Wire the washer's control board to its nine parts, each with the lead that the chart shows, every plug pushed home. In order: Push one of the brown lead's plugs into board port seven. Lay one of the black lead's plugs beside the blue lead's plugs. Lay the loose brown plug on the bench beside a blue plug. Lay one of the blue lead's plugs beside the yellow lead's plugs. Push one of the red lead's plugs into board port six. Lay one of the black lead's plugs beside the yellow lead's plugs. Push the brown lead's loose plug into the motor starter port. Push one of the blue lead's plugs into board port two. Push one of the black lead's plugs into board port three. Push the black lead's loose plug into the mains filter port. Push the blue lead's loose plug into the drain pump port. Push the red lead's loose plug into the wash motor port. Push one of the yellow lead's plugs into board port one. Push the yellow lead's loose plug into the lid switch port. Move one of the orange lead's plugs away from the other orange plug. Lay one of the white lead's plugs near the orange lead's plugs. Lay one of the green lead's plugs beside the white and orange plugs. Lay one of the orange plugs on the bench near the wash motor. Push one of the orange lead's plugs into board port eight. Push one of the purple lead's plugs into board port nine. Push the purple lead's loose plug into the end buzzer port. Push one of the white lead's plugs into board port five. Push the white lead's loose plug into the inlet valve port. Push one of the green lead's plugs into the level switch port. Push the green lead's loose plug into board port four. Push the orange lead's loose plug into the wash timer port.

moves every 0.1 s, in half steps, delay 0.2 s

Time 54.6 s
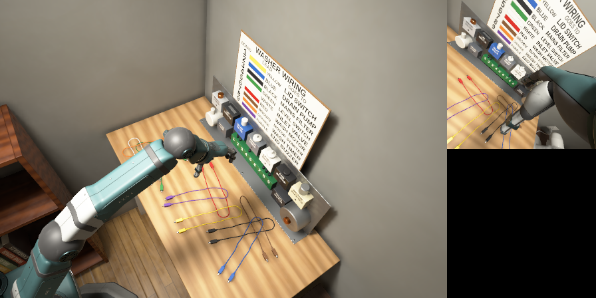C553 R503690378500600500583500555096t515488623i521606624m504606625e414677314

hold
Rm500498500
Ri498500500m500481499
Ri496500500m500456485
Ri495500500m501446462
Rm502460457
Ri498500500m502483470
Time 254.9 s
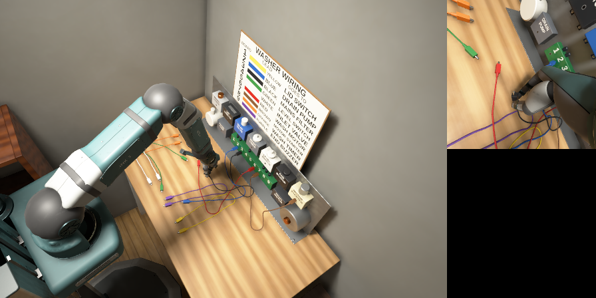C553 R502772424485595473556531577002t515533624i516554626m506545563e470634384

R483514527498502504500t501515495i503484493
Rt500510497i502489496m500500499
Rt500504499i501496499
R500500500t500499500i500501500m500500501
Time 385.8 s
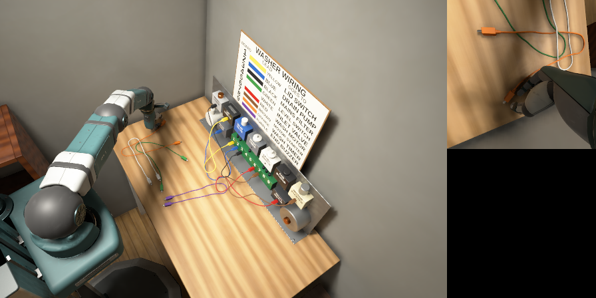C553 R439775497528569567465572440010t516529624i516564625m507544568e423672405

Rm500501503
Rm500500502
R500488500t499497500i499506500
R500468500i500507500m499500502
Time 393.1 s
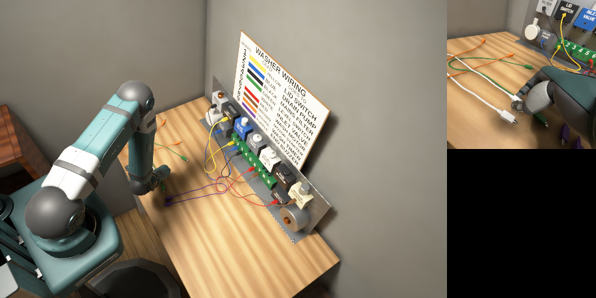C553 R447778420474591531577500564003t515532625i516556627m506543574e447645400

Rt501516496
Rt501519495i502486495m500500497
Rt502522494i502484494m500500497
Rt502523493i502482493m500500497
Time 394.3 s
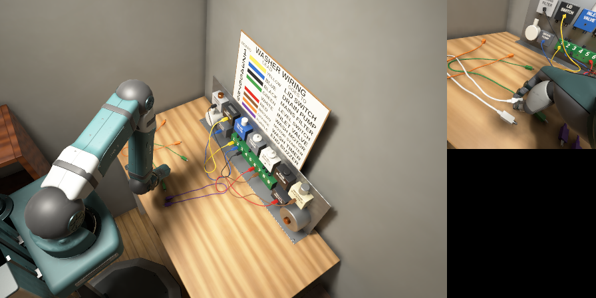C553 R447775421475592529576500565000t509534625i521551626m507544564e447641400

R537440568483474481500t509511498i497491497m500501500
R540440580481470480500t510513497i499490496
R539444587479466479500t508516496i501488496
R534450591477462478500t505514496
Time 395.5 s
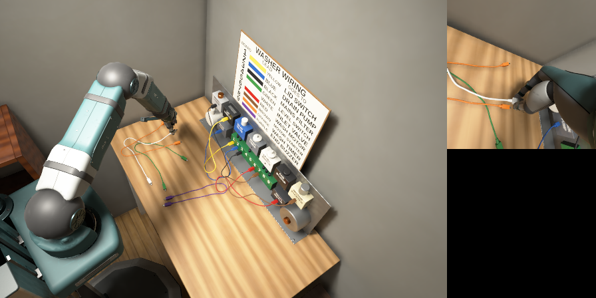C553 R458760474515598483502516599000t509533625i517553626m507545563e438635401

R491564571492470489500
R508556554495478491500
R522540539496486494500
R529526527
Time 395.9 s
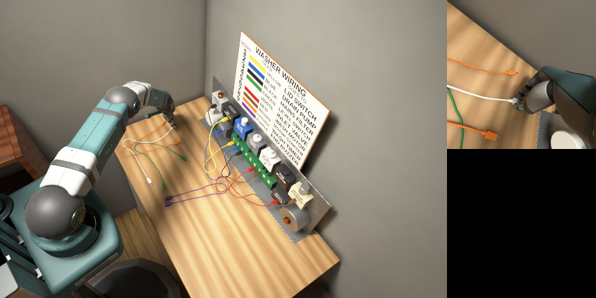C553 R457772489527594480481525595001t509533625i516553626m507545563e435661405

R526514515501500498500
R514506507
Rt504510498i502490497
Rt500501500i500501500
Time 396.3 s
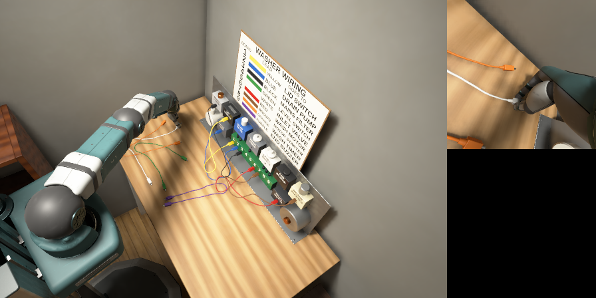C553 R461776493529594480479527594001t509533625i516553626m507545563e437675402

Rt500498500i500502500
Rt501497499i499504500
Rt503492499i498514500m500499503
Rt505493499i497520499m500500506
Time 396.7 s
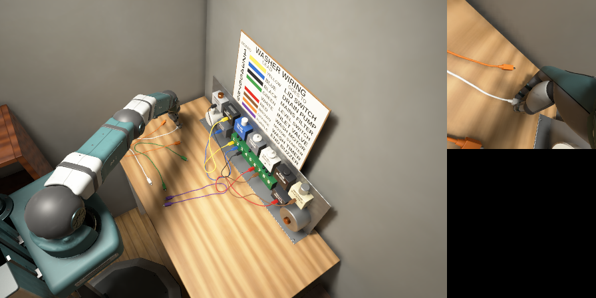C553 R461776493529594480480526594004t508529625i517552626m507545563e437675402

Rt505498500i498515499m500499504
Rt504503500i500503499m500498505
R500488500t502502500i501499500m500498504
R500468500
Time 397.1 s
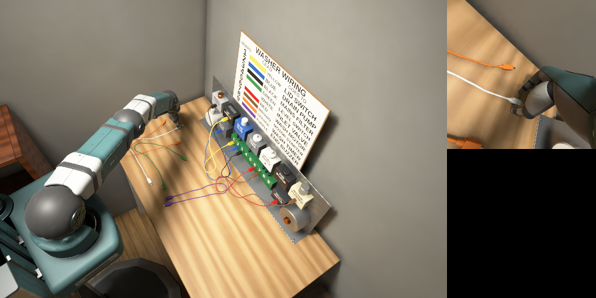C553 R461776493529594480480526594016t514525624i514570626m507543569e437675402

R501442498m500500502
R500420496m500501502
R500416480503510504500
R501428452509526509500
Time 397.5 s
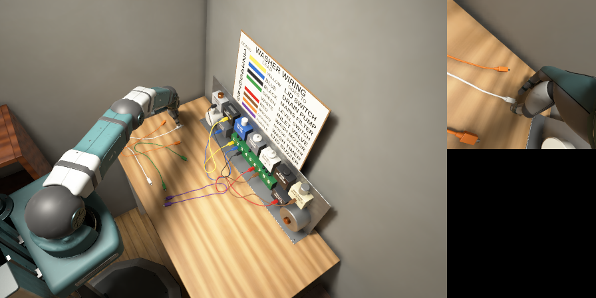C553 R462765492529594481480526594014t515526624i515568626m507542572e437660404

R501446423516540514500m500501501
R500466401522550519500
R500480387525556523500
R501486381524556524500
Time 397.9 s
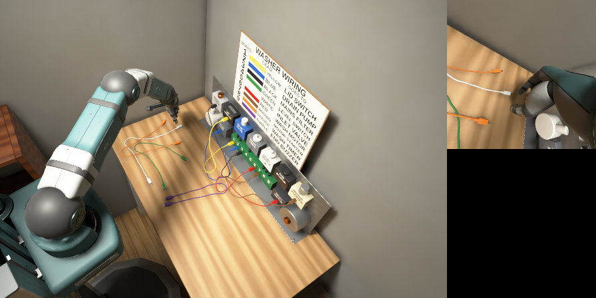C553 R461754482518597485498516599015t515526624i515568626m507543573e438639402

R500488383524556524500
R500488383526556525500
R502490384527554526500
R502492384529554527500
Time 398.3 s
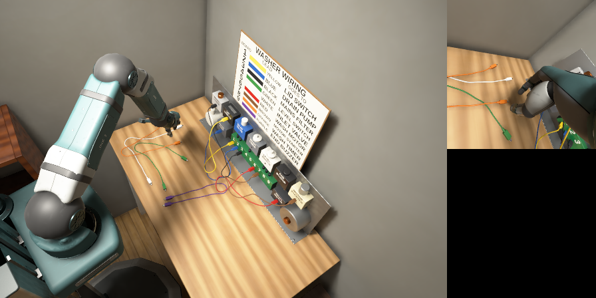C553 R460750458498600501537500593015t515526624i515568626m507544574e441620395

R499492385529552527500
R499494385531552528500
R499494385531552528500
R498494386533550529500
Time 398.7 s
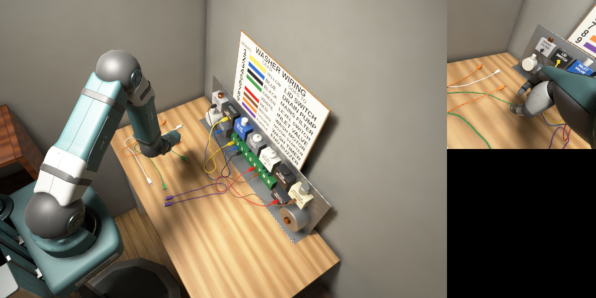C553 R459747435484595527570492571015t515526624i515568626m507544574e445614389

R496498390533548529500
R497506395532546526500
R497518412527538522500
R499532446518524513500
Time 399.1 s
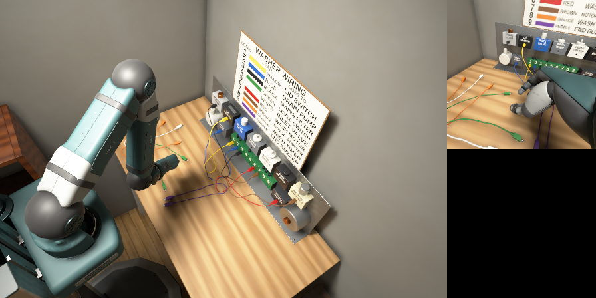C553 R458745411481579558593496536015t515526624i515568626m507544574e456622389

R499536473508512506500
R500524491
hold
R501502498500500500500
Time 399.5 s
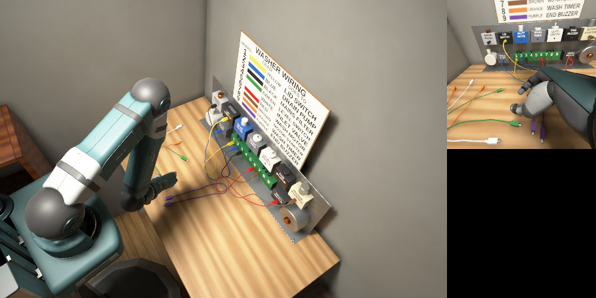C553 R458750404483572567597500525015t515526624i515568626m507544574e461635391

hold
hold
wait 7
R496516505495494497500t501499500i500501500
R492534512486488496500
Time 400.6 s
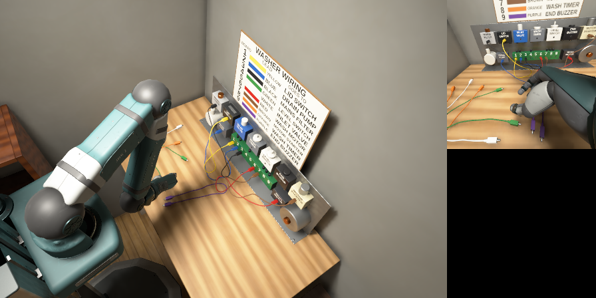C553 R458750404483572567597500525015t515526624i515568626m507544574e461635391

R490554517479482492500t500499500
R486566520476476491500
R484570519475476493500
R488564516481480493500
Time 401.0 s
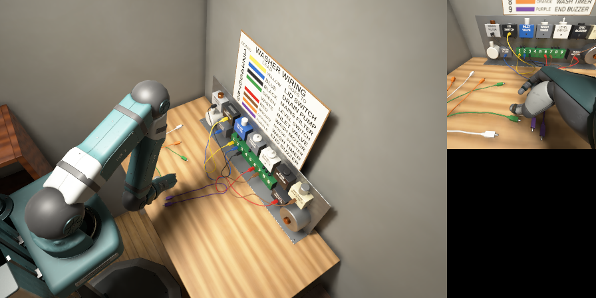C553 R456759406480579557594499534017t515525624i515569626m507544574e459640394

R494558508488488497500
R497550501494494499500
R500538500
R500526500500500500500
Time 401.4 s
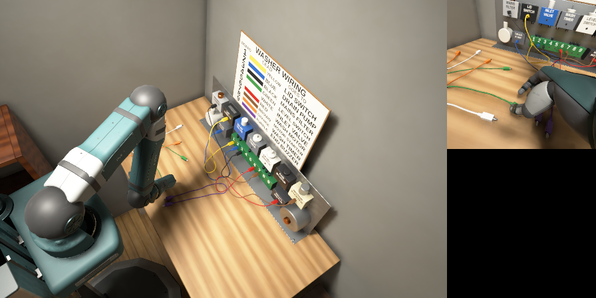C553 R454773408477586545589500545017t515525624i515569626m507544574e457647396

R501514498
R501504498
hold
Rt500505500i500495500
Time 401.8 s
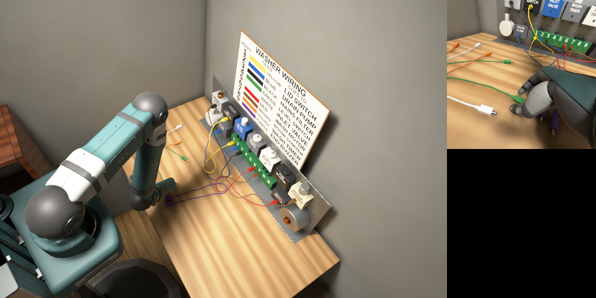C553 R454778408477587544589500546017t515525624i515569626m507544574e457651396

hold
Rt500505500i500495500
Rt500504500i500494500
Rt500504500i500494500
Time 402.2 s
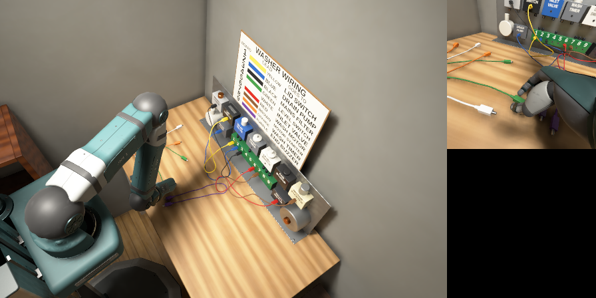C553 R454778408477587544589500546010t515530624i516565626m507544574e457651396

Rt500504500i501494500
Rt500504500i501494500
Rt500504500i501494500
Rt500503499i500495498
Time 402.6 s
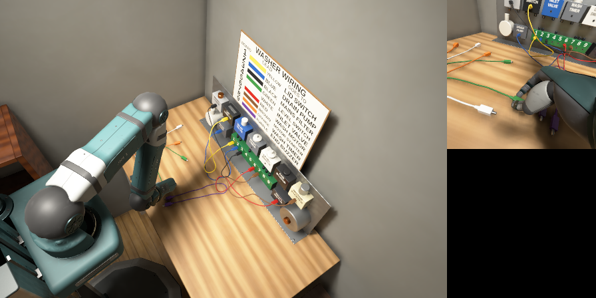C553 R454778408477587544589500546003t515533625i516558626m507544574e457651396

Rt500509497i501490496m500500498
Rt501515494i502485493m500500497
Rt502516494m500500497
Rt502517494i503485494m500500497
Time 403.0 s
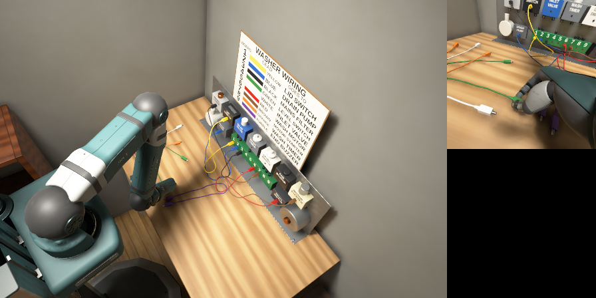C553 R454778408477587544589500546001t515534624i516556625m507544573e457651396

Rt502516495m500500497
Rm500500497
Rm500500497
hold
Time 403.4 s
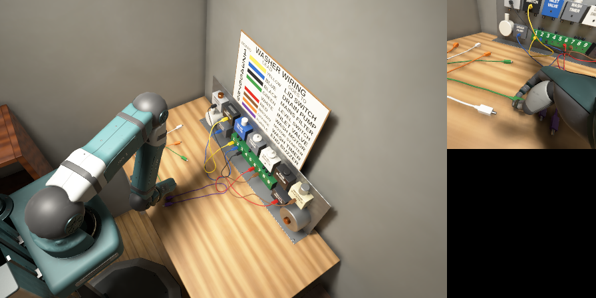C553 R454778408477587544589500546000t515535624i517556625m507544568e457651396

Rm500500497
hold
R502496501m500500497
R504478506496496498500
R508458517492490494500
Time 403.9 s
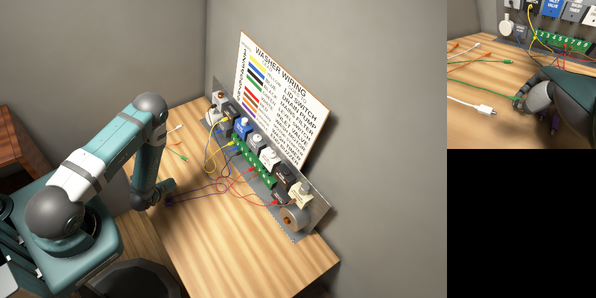C553 R454777408477587544589500546000t515535624i517556625m507544564e457651396

R516444545485480489500
R523440573478470485500
R526438590475466482500
R528440595475462482500
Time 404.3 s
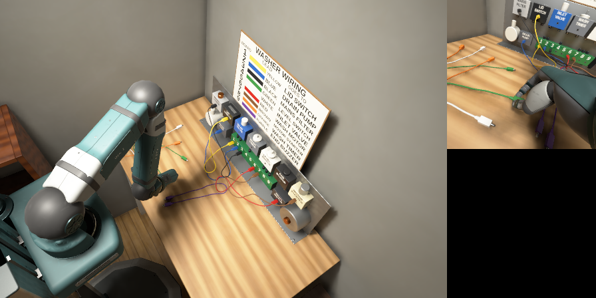C553 R457767416478592532582499557000t515535624i517556625m507544563e455634394

R527444599475460482500
R525450602475458482500
R513470608473454483500t503515495m500501499
R502490614473450483500
